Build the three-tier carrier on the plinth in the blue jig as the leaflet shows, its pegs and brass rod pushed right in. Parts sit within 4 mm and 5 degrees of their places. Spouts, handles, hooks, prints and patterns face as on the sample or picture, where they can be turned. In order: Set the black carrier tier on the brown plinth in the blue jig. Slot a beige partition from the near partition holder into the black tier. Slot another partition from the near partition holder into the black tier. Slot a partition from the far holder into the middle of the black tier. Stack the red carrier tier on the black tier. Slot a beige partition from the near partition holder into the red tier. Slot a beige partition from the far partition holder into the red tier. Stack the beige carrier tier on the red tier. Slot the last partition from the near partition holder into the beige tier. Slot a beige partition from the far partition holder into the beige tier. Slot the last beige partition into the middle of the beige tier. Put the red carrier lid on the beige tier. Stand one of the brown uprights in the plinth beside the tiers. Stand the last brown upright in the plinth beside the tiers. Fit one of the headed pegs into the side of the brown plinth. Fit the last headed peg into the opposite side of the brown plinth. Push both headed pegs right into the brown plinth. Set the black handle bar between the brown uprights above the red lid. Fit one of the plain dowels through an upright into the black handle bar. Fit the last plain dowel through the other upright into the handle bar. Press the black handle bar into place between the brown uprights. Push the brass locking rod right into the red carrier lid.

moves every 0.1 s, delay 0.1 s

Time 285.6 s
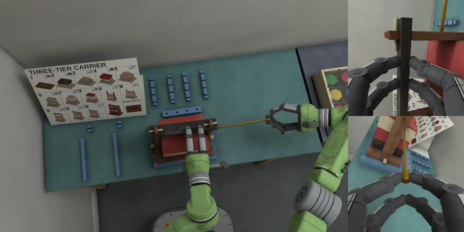C575 R580755316411543513488450586006t518489646i518511646m482504646r482495645e593717245 L512737300494529596504596471007t519509646i518486646m482485645r482509645e462730185

Lr500470482
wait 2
R498499499496500499500
R497499498492500498500 L499499498
R496499497488500498500
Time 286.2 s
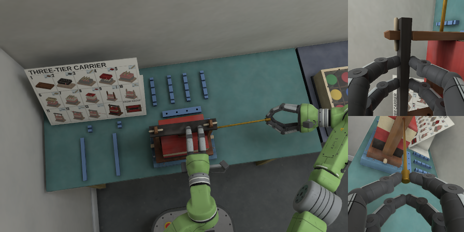C575 R580755316411544512488452587006t518489646i518511646m482504646r482495645e593717245 L512737300494529596504596471007t519509646i518486646m482485645r482508646e462730185

R495499497485500498500 L500499498
R493499497484500497500
R493499497484500497500
R494499497486500498500 L499500498
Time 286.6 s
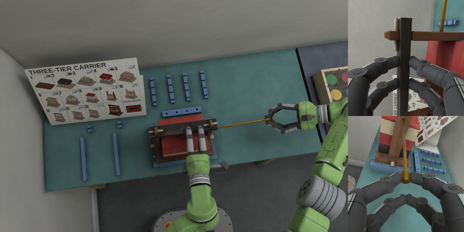C575 R579756315412548502486471595006t518489645i518511645m482504646r482495645e594712249 L512737300494529596504596471007t519509646i518486646m482485645r482508646e462730185

R495500497490500498500
R496500497495500499500
hold
hold
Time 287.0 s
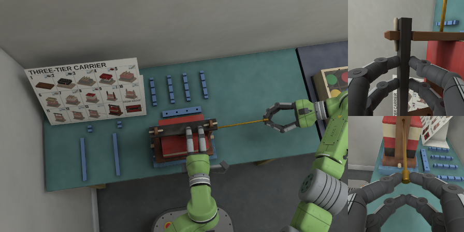C575 R578756314413550495486486598006t518489645i518511645m482504646r482495645e594708252 L512737299494529596504596471007t519509646i518486646m482485645r482508645e462730185

hold
R493499499 L500500499
R489499498
R485499497
R483499496
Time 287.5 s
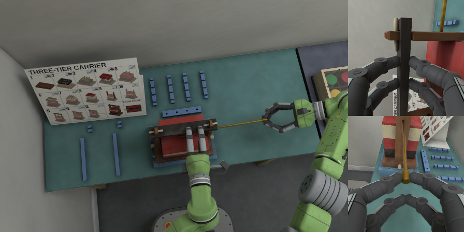C575 R577755314413550495486486598006t518489645i518511645m482504646r482495645e594708251 L512737299494529596504596471007t519509646i518486646m482485645r482508645e462730185

R481499496
R480499496 Lt500477487i500532483r500471483
R481500496
R482500496
